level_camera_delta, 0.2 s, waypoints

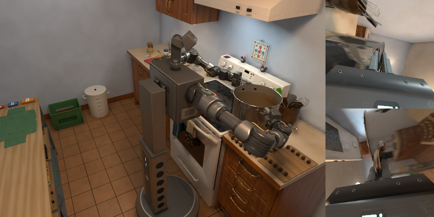R 603 774 1137, -2 0 100, -1 100 0, 11. L 611 779 1492, 72 3 -69, 2 -100 -2, 12. Base. Camera 2000, -1 55 83, 100 1 0

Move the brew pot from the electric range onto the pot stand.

R510492449499506499489 L523487447497506498489 B500500500
